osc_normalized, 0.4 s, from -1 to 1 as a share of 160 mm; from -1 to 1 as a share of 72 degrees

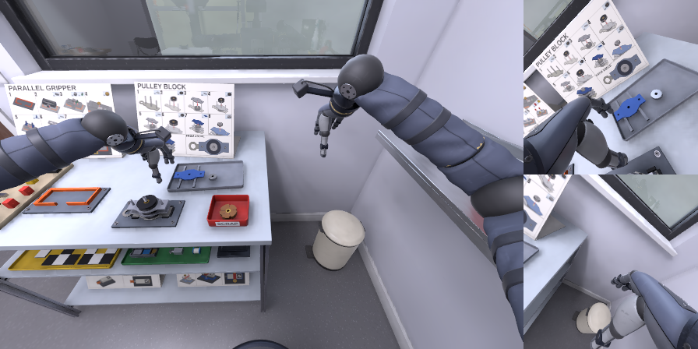R 619 -112 202, 0 0 -100, 100 0 0, 96, tips 15 -12 123, 21 106 124, 4 106 125, -13 107 122, -28 104 102. L 550 364 112, -1 0 -100, -99 -15 1, 77, tips 15 -1 124, 24 -93 125, 6 -92 125, -10 -41 61, -21 -39 57. Base. Camera 134 9 489, 74 8 -66, 11 -99 0

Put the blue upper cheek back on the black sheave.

[0.000, 0.000, 0.000, 0.000, 0.000, 0.000, -1.00, 0.000, 0.000, 0.000, 0.000, 0.000, 0.000, 0.000, 0.000, 0.000, 0.000, 0.000, 0.000, 0.000, 0.000, 0.000, 0.456, -0.130, -0.221, -0.003, -0.003, 0.017, -0.60, 0.000, 0.000, 0.000, -0.006, 0.003, 0.000, 0.000, 0.000, 0.000, 0.000, -0.001, 0.009, 0.003, 0.008, 0.008, 0.000, 0.000, 0.000]
